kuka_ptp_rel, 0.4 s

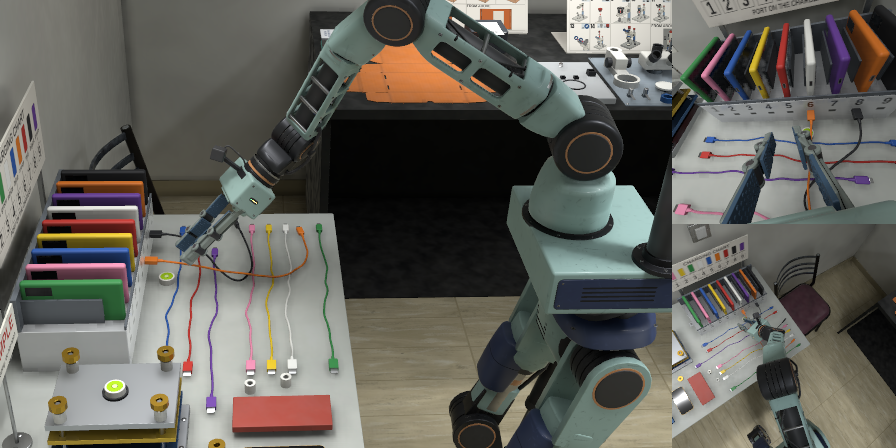R joints 7 52 -21 104 116 40 44, 668 -136 102, 68 18 -71, 26 -96 0, 32. Torso joints 419. Base. Camera 532 1285 1041, -8 -84 -53, -100 7 4

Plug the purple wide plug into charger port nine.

PTP_REL {A1 -0.05, A2 1.10, A3 -0.26, A4 -2.28, A5 -11.98, A6 8.18, A7 -1.77}
SET_torso({t1 1.2})
